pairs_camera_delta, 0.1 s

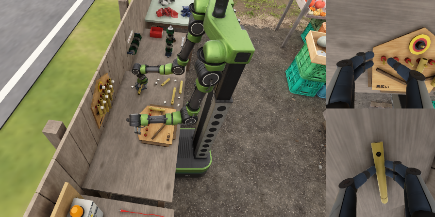R -207 -176 1883, -27 56 78, -95 -28 -13, 16, tips 0 -17 144, 12 16 146, -12 16 146. L -175 154 1532, -4 61 79, 15 -78 61, 29, tips 0 24 145, 12 -23 147, -12 -23 146. Base. Camera 2225, 4 -61 -79

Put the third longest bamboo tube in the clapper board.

R: position x=+16 y=-11 z=-57 rotation rx=+2.3 ry=-4.6 rz=+13.2 grip=-15 thumb thumb_x=+0 thumb_y=+10 thumb_z=-3 index index_x=+0 index_y=-8 index_z=-2 middle middle_x=+0 middle_y=-8 middle_z=-2 | L: position x=+1 y=+0 z=+0 grip=+1 thumb thumb_x=+0 thumb_y=+0 thumb_z=+0 index index_x=+0 index_y=+0 index_z=+0 middle middle_x=+0 middle_y=+0 middle_z=+0
